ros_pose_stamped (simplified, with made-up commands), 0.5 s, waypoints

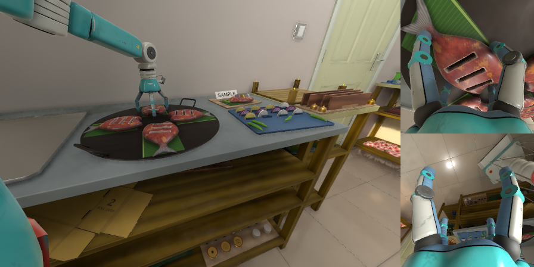R 302 -379 311, 0 0 -100, 0 100 0, 126, tips 0 -73 123, 72 0 123, 0 72 123, -72 0 123. L 493 619 21, 0 0 -100, 86 -51 0, 96, tips 0 56 124, 78 0 121, 0 -53 123, -76 0 121. Base. Head 40 27. Camera 147 59 218, 68 57 -45, 64 -77 0
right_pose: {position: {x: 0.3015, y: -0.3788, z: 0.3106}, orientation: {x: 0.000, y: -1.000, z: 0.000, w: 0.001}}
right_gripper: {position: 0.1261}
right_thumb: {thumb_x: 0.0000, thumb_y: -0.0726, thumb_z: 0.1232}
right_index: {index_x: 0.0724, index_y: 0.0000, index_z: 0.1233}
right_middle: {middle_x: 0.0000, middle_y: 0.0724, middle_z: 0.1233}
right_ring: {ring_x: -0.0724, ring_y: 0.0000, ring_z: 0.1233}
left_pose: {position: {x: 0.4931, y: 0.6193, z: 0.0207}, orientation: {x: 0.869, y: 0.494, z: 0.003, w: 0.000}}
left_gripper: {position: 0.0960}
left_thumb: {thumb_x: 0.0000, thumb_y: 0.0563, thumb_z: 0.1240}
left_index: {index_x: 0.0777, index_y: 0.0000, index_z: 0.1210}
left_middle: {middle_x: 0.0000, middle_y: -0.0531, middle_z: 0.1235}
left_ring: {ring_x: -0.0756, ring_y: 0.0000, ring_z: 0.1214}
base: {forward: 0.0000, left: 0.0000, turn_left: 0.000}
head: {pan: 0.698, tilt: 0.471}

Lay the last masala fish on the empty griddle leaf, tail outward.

right_pose: {position: {x: 0.3014, y: -0.3790, z: 0.3106}, orientation: {x: 0.000, y: -1.000, z: 0.000, w: 0.000}}
right_index: {index_x: 0.0723, index_y: 0.0000, index_z: 0.1233}
left_pose: {position: {x: 0.4932, y: 0.6194, z: 0.0196}, orientation: {x: 0.869, y: 0.494, z: 0.003, w: 0.000}}
left_gripper: {position: 0.1057}
left_thumb: {thumb_x: 0.0000, thumb_y: 0.0627, thumb_z: 0.1249}
left_index: {index_x: 0.0790, index_y: 0.0000, index_z: 0.1207}
left_middle: {middle_x: 0.0000, middle_y: -0.0599, middle_z: 0.1233}
left_ring: {ring_x: -0.0769, ring_y: 0.0000, ring_z: 0.1210}
